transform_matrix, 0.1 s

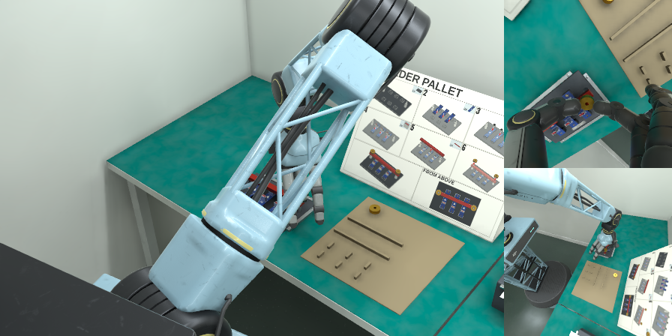R 701 135 66, -4 -2 -100, -81 -59 4, 18, tips 0 -23 158, 30 105 170, 0 18 160, -30 106 171. Camera -319 -404 1022, 67 43 -61, 50 -86 -6
matrix: 0.590 -0.807 -0.036 0.701 -0.808 -0.589 -0.024 0.135 -0.002 0.043 -0.999 0.066; gripper: 0.018; thumb: 0.000 -0.023 0.158; index: 0.030 0.105 0.170; middle: 0.000 0.018 0.160; ring: -0.030 0.106 0.171

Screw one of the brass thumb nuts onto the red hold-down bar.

matrix: 0.587 -0.809 -0.037 0.701 -0.809 -0.587 -0.022 0.135 -0.003 0.043 -0.999 0.065; gripper: 0.003; thumb: 0.000 -0.021 0.156; middle: 0.000 0.014 0.158; ring: -0.030 0.105 0.171
